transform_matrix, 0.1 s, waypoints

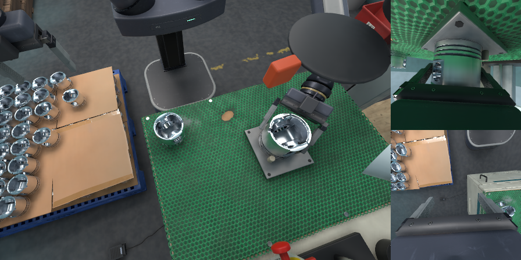R 465 -382 961, 0 0 -100, 0 100 0, 110. L 756 146 828, 52 -69 -50, 80 60 0, 110. Camera 848 -126 1279, -38 10 -92, 30 95 -2
right matrix: -1.000 0.001 -0.002 0.465 0.001 1.000 0.000 -0.382 0.002 0.000 -1.000 0.961; gripper: 0.110
left matrix: -0.303 0.798 0.522 0.756 0.396 0.603 -0.692 0.146 -0.867 -0.003 -0.498 0.828; gripper: 0.110

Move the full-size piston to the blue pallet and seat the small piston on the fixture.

right matrix: -1.000 0.001 -0.001 0.465 0.001 1.000 0.000 -0.382 0.001 0.000 -1.000 0.961
left matrix: -0.301 0.797 0.523 0.756 0.395 0.604 -0.692 0.147 -0.868 -0.002 -0.497 0.829; gripper: 0.070
